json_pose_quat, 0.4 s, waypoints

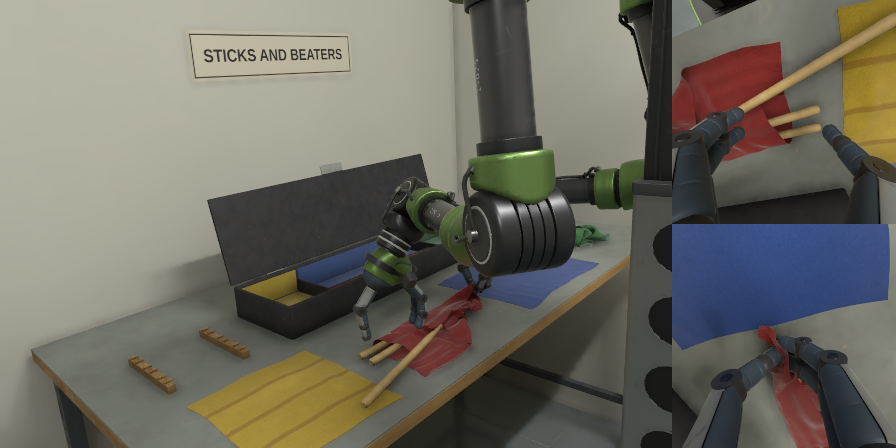R 367 -197 833, 0 0 -100, -98 18 0, 0, tips 0 -7 145, 12 3 147, -12 2 146. L 337 136 867, 1 -4 -100, 37 93 -3, 86, tips 0 52 146, 12 -51 147, -12 -51 147. Base. Camera -289 822 1295, 72 -65 -24, -68 -73 -8
{"right": {"position": [0.367, -0.197, 0.833], "rotation": [0.000, -0.639, 0.769, 0.003], "gripper": 0.000, "thumb": [0.000, -0.007, 0.145], "index": [0.012, 0.003, 0.147], "middle": [-0.012, 0.002, 0.146]}, "left": {"position": [0.337, 0.136, 0.867], "rotation": [0.010, 0.190, 0.982, -0.016], "gripper": 0.086, "thumb": [0.000, 0.052, 0.146], "index": [0.012, -0.051, 0.147], "middle": [-0.012, -0.051, 0.147]}, "base": [0.000, 0.000, 0.000]}

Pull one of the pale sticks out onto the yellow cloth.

{"right": {"position": [0.367, -0.193, 0.832], "rotation": [0.000, -0.640, 0.768, 0.003], "thumb": [0.000, 0.022, 0.127], "index": [0.012, -0.022, 0.133], "middle": [-0.012, -0.020, 0.133]}, "left": {"position": [0.355, 0.100, 0.859], "rotation": [0.001, 0.074, 0.997, -0.032], "thumb": [0.000, 0.052, 0.145]}}
